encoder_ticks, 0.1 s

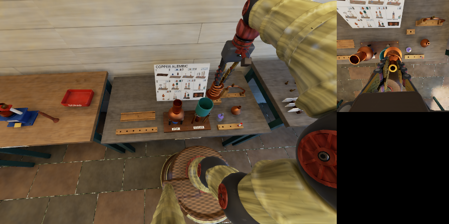R joints 14 -15 19 99 0 77 -14, 433 -98 440, 1 -1 -100, 1 -100 1, 21. Torso joints 120. Base. Camera 38 187 872, 47 -3 -88, -6 -100 0
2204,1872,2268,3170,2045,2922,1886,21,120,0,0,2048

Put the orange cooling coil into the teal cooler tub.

2173,1836,2280,3216,2050,2905,1916,15,120,0,0,2048
